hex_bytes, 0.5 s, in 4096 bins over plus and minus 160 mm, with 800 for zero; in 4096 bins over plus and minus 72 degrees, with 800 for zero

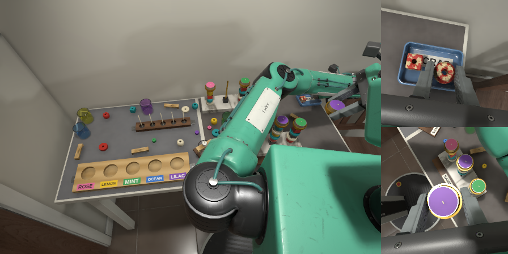R 368 449 377, -48 87 14, 28 0 96, 46. L 552 735 697, -6 80 60, 100 0 10, 29. Base. Camera 788, -4 81 59, 100 4 0

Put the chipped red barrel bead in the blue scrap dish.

800800800800800800B4273180B8FF800800800DA4800800800
